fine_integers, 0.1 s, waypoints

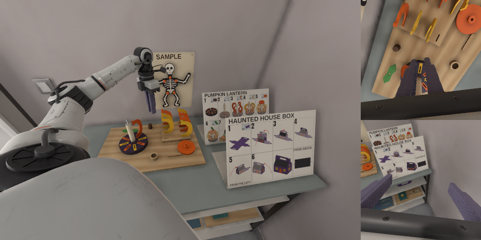R 311 -353 512, 69 45 -57, 48 -87 -12, 128. L 392 573 203, 0 0 -100, -1 -100 0, 18. Base. Head 47 36. Camera 129 65 536, 55 60 -58, 74 -68 0
31082,-35269,51208,-24603,-5492,-12360,12800,39197,57254,20266,31401,-197,-5,1755,0,0,0,8275,6245

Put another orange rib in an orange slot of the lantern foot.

31057,-35345,51184,-24597,-5494,-12358,12800,51593,49103,17683,30424,-7886,91,1755,-21,-8,1,8161,6241
